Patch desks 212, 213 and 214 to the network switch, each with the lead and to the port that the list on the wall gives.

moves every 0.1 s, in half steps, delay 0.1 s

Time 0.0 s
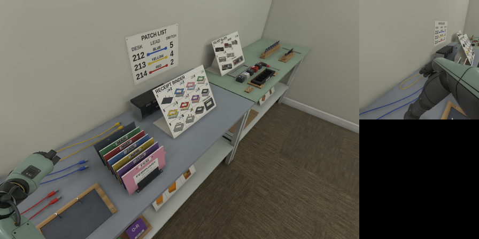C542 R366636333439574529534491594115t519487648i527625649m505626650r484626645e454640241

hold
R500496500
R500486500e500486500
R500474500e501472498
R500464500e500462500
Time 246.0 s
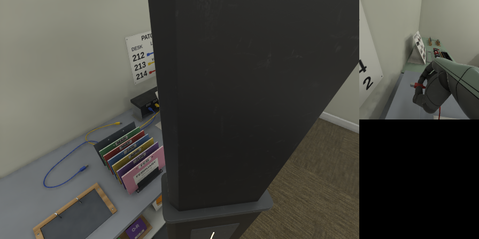C542 R514635538476588540582496557000t523544628i525569631m508554576r487551567e511586408

R435500502501492503500 B497500476
R435500502499492502500 B497500476
R434500504500490500500 B498500476
R432500503500490500500 B498500476
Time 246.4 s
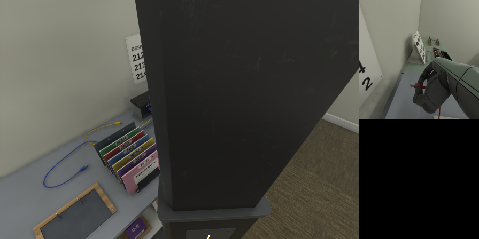C542 R515635538476588541583497556000t523544628i525569631m508554576r487551567e512585408

R432498503500490500500 B497500475
R432498503500490500500 B497500475
R432498503500490500500 B497500475
R430500502499490502500 B497500475
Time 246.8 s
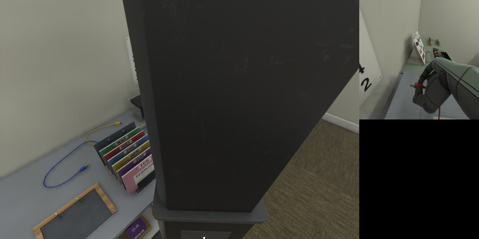C542 R516635538476588541583496556000t523544628i525569631m508554576r487551567e513584408

R427500503499490502500 B497500475
R429500504500490500500 B497500476
R429500504500490500500 B497500476
R430500502500490500500 B497500475
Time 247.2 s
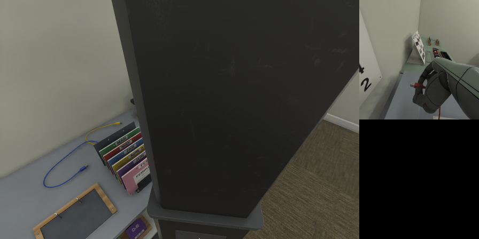C542 R516635538476588540583497556000t523544628i525569631m508554576r487551567e513583409

R432498503500490500500 B498500475
R432500503500490500500 B498500475
R429500504499488502500 B497500475
R429500504499488502500t503519490i504479484 B497500476
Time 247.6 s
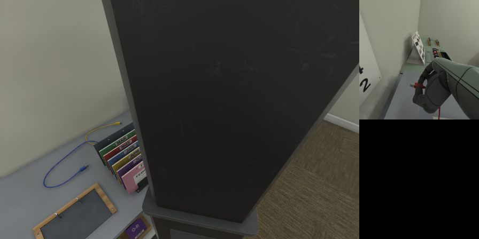C542 R516635538476588540583496556000t523544628i525569631m508554576r487551567e514581409

R430498502502490501500 B497500476
R430498502502490501500 B497500476
R432500503500490500500 B497500476
R432500503500490500500 B497500476
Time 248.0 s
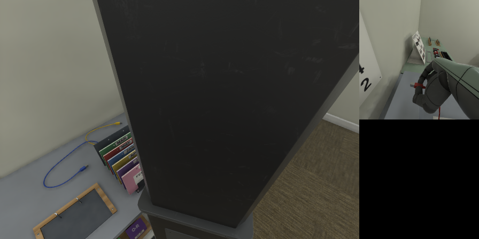C542 R516635538476588541582497557000t523544629i525569631m508554576r487551567e515580409

R432500503500490500500 B497500476
R435500502500492500500 B498500476
R433498501499492502500 B498500477
R432500503499490502500 B497500477
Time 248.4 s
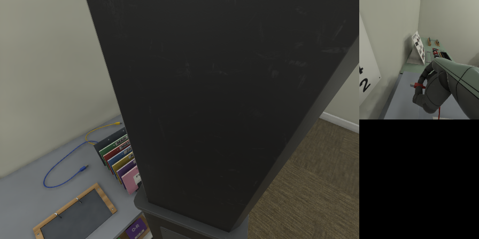C542 R516635538476588541583496556000t523544629i525569631m508554576r487551567e515579409

R434500504500490500500 B497500477
R435500502500490500500 B498500478
R435498502500490500500 B498500478
R436498503500490500500 B497500478
